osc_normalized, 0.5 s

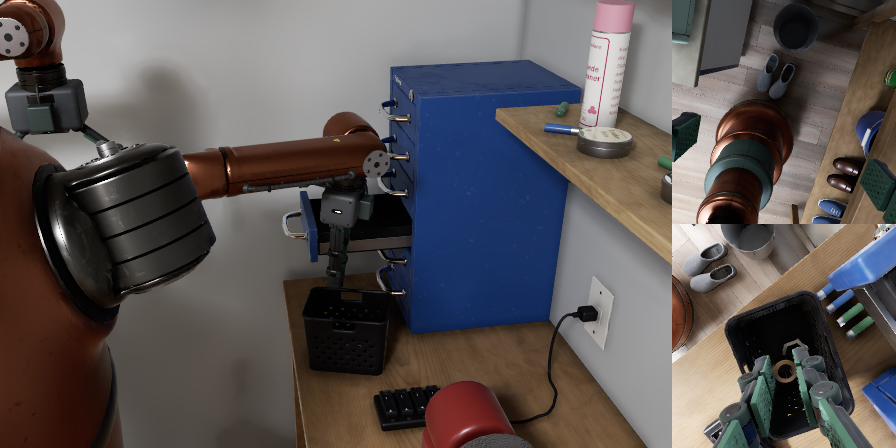R 598 -485 193, 8 9 -99, 92 -39 4, 21. L 506 -65 408, 0 0 -100, 0 -100 0, 138. Camera -489 -337 823, 89 -12 -44, -14 -99 -2

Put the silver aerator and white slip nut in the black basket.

[-0.003, 0.010, -0.045, 0.007, 0.007, 0.051, 0.79, 0.000, 0.000, 0.000, 0.000, 0.000, 0.000, -1.00]
